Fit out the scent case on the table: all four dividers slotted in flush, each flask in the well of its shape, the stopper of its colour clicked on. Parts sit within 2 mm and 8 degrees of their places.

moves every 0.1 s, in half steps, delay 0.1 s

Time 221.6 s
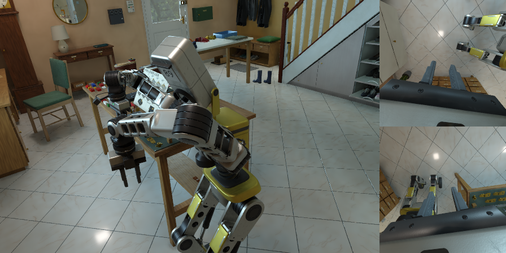C527 R414635517501600500440500580042e420603585 L436650438500600500593500538034e493578397

hold
hold
hold
hold
B501500499
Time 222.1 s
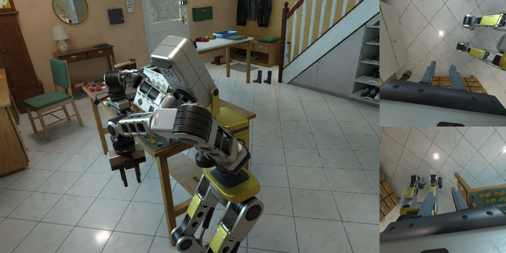C527 R414635517501600500440500580042e420603585 L436650438500600500593500538034e492578397

B504500495
B509500490
B514500485
B518500480
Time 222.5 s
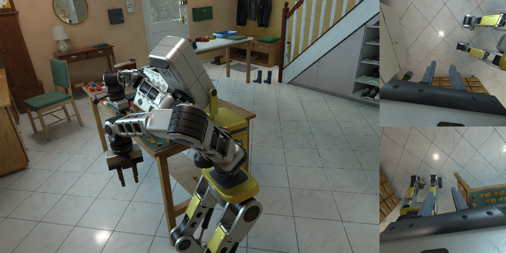C527 R413635518501600500441500581042e420603586 L432650439500600500593500536034e489578396

B522499475
B527499470
B532499465
B536499460
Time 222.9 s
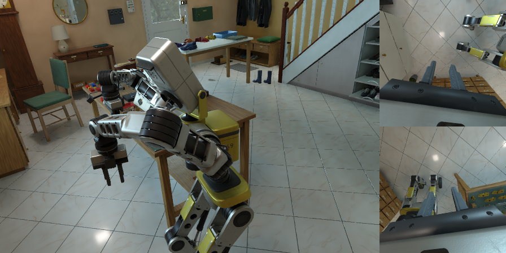C527 R405635521500600500448500586042e418603588 L419650441500600500596500528034e473578394

L498500501 B539498456
R500500503 B543498452
B547498447
B551498443
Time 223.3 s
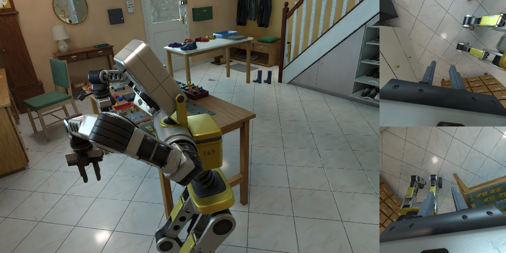C527 R395635528500600500459500591042e415603593 L399650446500600500599500517034e444578393

B554497440
B557496436
B560496433
B562496430
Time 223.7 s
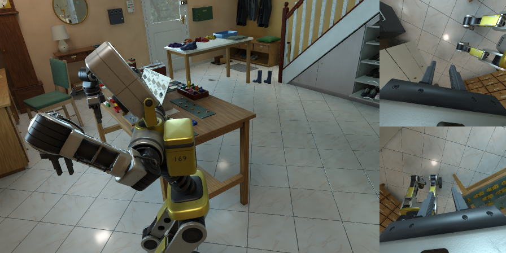C527 R379635541500600500478500598042e413603600 L366650461500600500600500496034e405578398

B565496427
B567495424
B569495422
L500500503 B571495421
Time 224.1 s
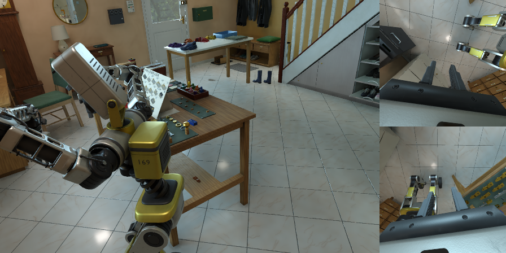C527 R365635559500600500501500600042e411603609 L334650484500600500596500474034e359578414

B572495419
B573494418
B574494417
B575494416
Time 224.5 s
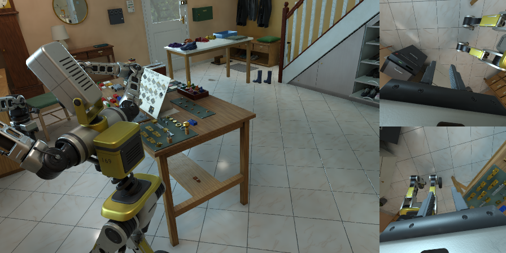C527 R355635582500600500525500597042e412603619 L307650517500600500587500451034e314578442

B575494416
B575494416
R503500500 B574494416
B573495417
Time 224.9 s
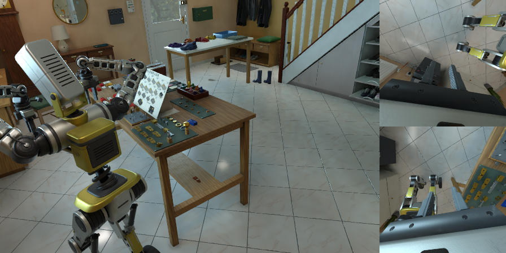C527 R351635605500600499546500589042e415603629 L289650552500600500574500433034e276578483

B573495418
B572495419
B571494421
B569495423
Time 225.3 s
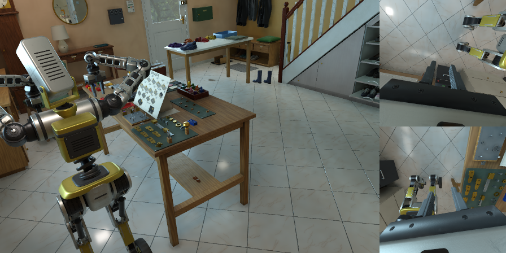C527 R354635633500600499569500572042e421603637 L279650599500600500552500415034e250578531

B567495425
B564496427
B562496430
B559496433
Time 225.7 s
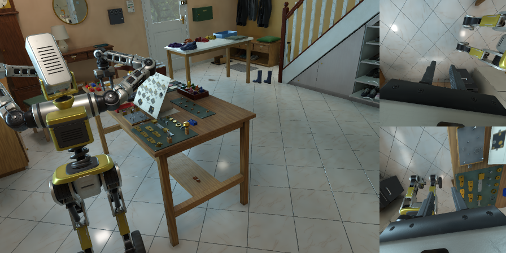C527 R361635654500600499583500555042e428603644 L281650638500600500532500405034e237578579

R500500500 B557497437
B553497440
L499500498 B550498444
B547498448
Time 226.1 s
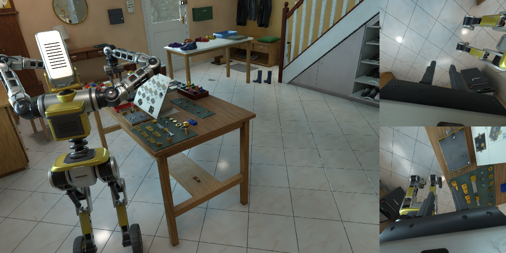C527 R371635671500600499592500538042e435603648 L290650670500600500513500401034e235578622

R500500500 B543498452
B539498456
B535499461
B530499466
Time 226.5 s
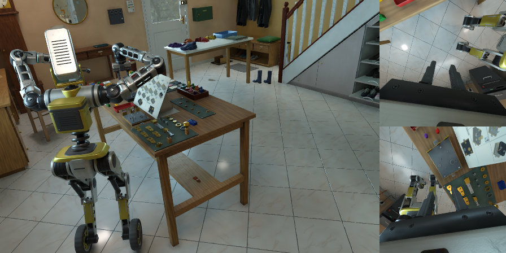C527 R381635682500600499597500525042e441603650 L300650693500600500499500400034e239578654

B526499470
B522499475
B518500480
R497500500 B513500486
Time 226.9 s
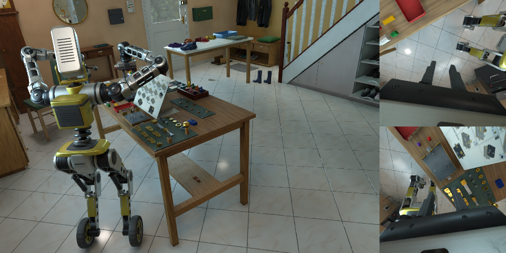C527 R387635688500600499599500516042e444603651 L308650705500600500490500400034e244578673

R497500500 L497500500 B508500491
L499500498 B503500496
hold
hold
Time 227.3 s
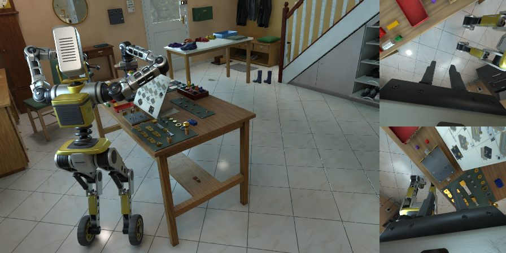C527 R389635689500600499599500514042e445603651 L310650709500600500488500401034e246578680

hold
hold
L517516505
L534532511
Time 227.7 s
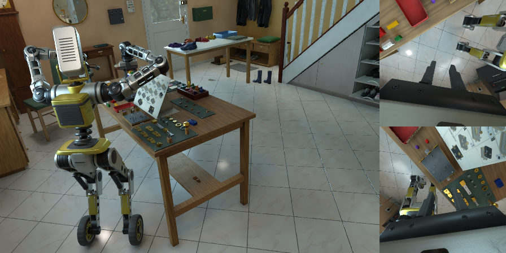C527 R389635689500600499599500514042e445603651 L310650709500600500488500401034e246578679

L553552519
L566564524
L573570524
L574570525
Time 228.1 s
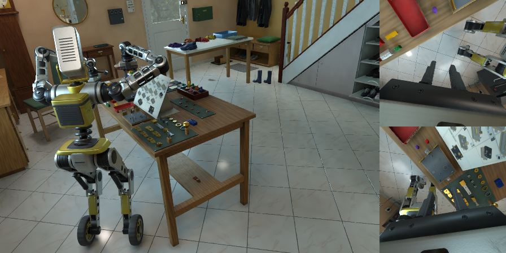C527 R389635689500600499599500514042e445603651 L322662713500600500488500401034e257581687

L574570525e583538533
L574572525
L574572525
L574570525
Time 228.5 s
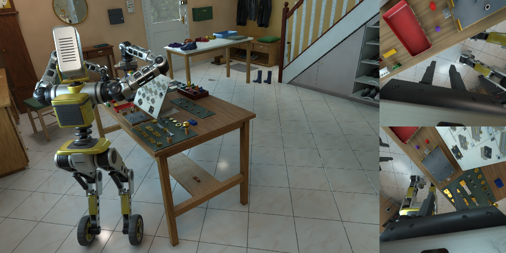C527 R389635689500600500599500514042e445603651 L338678718500600500488500401034e275590695

L573568524
L567566523e562578517
L553552519e541576516
L537536514e524560511
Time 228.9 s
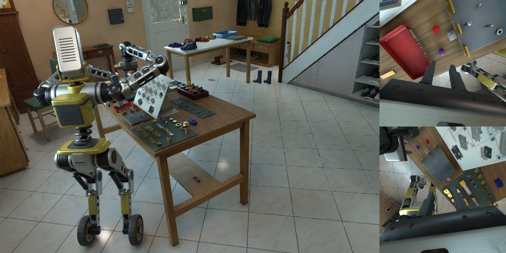C527 R389635689500600499599500514042e445603651 L353692723500600500488500401034e291605700

L518518509
L505506503
hold
hold
hold
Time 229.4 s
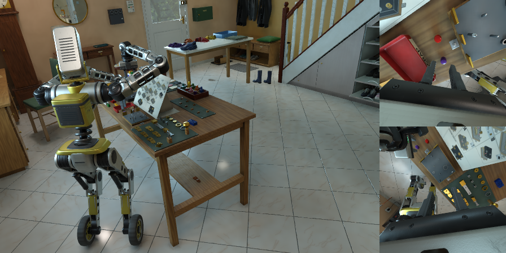C527 R389635689500600499599500514042e445603651 L357696724500600500488500401034e294613701

L500514500e497516505
L500530500e495534509
L499542498
L499542498
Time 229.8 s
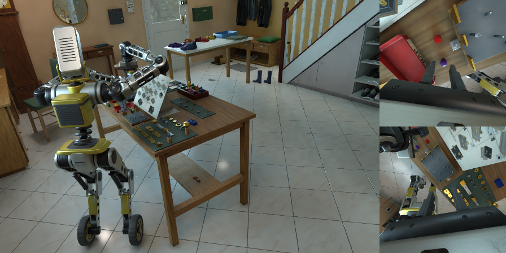C527 R389635689500600499599500514042e445603651 L357699724500600500488500401034e294617702

L500534497
L499524498e501524504
L500512500e497514503
hold
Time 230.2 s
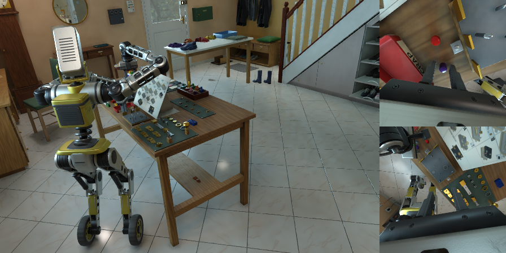C527 R389635689500600499599500514042e445603651 L357706724500600500488500401034e294622703

L500500500
hold
L500500500500500500466
hold
hold
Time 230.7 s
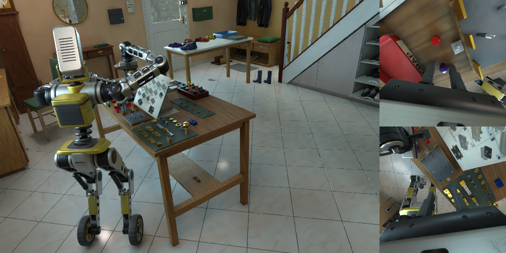C527 R389635689500600499599500514042e445603651 L357707724500600500488500401025e294623703

hold
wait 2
R500500500500500500491 L500480500
L497458500
L490436500
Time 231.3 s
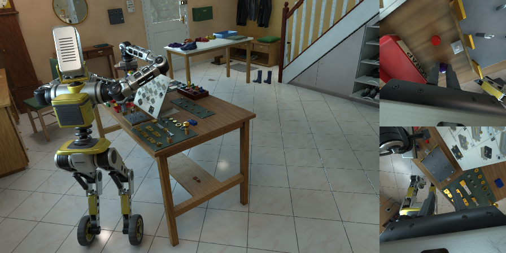C527 R389635689500600499599500514039e445603651 L357706724500600500488500401017e294622703

R498502501 L477424500
R496516511 L449436500
R490536523 L422458499
R483558539 L408472500
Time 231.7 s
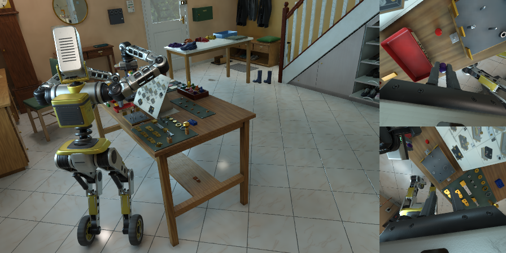C527 R388636690500600499599501514033e445603652 L351691724500600501488501401017e286612703

R479572548 L405476500
R477578552 L406478498
R477580554 L406476498e415470484
R477582554e479512545 L409476499
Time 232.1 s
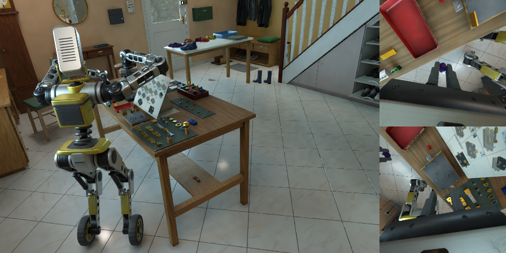C527 R384651700500600499599500514033e443606660 L331685724501600500488501401017e266605703

R477582554e475512546 L415478499
R477580554 L433484500
R477580554 L453490499
R477582554 L477494500
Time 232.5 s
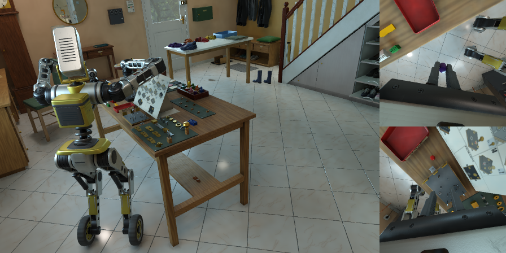C527 R380666710500600499599500514033e437609670 L314681723501600500488500401017e250601698

R477582554503500500500
R477580554
R480574552
R484558541
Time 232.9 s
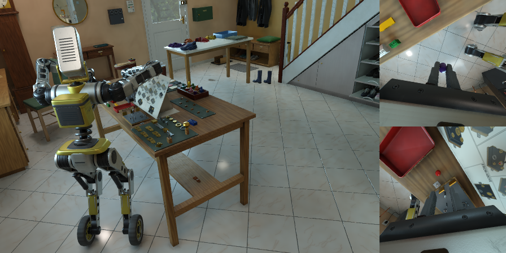C527 R374684722500600499599500514033e430616681 L310680723500600500488500401017e247601697

R488538527
R494518512
R498504504
hold
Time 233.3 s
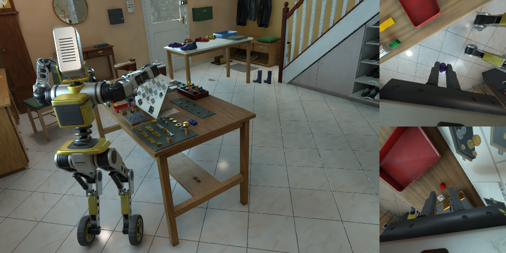C527 R371696729500600500599500514033e425621686 L310680723500600500488500401017e247601697

hold
R500500500
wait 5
R500514500e497500503
R500530500e492504506
R500540500e497518505
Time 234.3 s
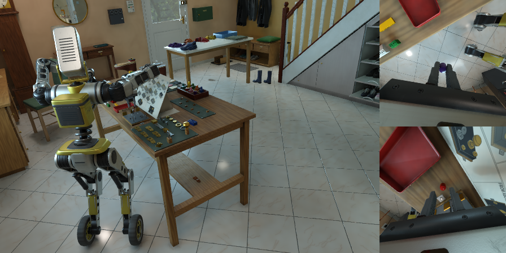C527 R371697729500600500599500514033e425621686 L310680723500600500488500401017e247601697

R502544499e493520508
R500536500e497518505
R500524500e494510505
R500512500e498506501
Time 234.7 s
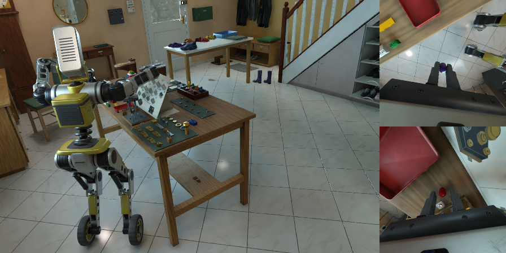C527 R371705729500600500599500514033e424624687 L310680723500600500488500401017e247600697

hold
L500498500
hold
R500500500500500500467
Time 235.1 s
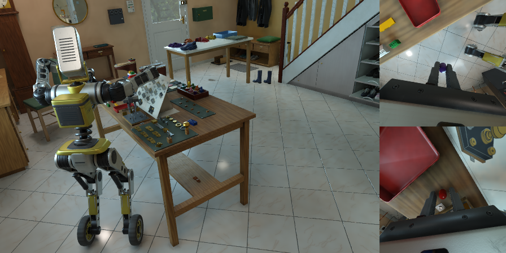C527 R371707729500600500599500514033e424625688 L310680723500600500488500401017e247601697

hold
hold
hold
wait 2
R500478500 L500480500
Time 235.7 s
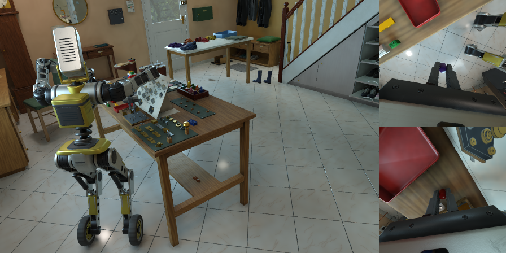C527 R371707729500600500599500514017e424625688 L310680723500600500488500401017e247601697

R500452500 L500456500
R500424497 L500432500
R499404496 L500416500
R498396491 L500406500e497460477
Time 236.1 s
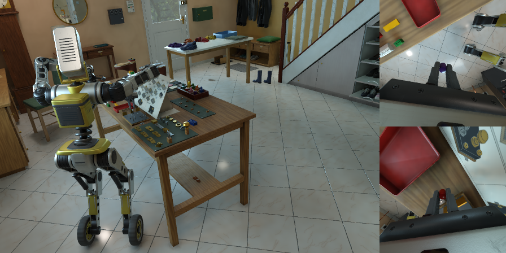C527 R371697729500600500599500514017e425621686 L310671723500600500488500401017e246597695

R497396484499500498500 L500404500e501460476
R498396481 L500404500e504466479
R498398481 L500412500e505472481
R496398483 L500432500e506478485
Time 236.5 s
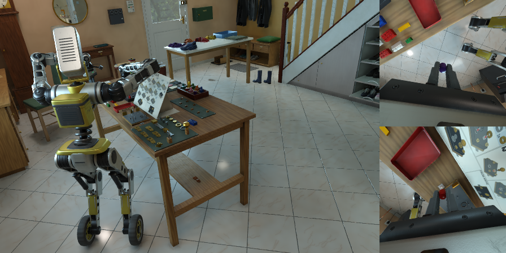C527 R371675726500600500599500514017e427611682 L310651723500600500488500401017e246590690

R496398483 L500454500
R497398484 L500478500
R497404484e492458483
R497424487e492464486 L500500500
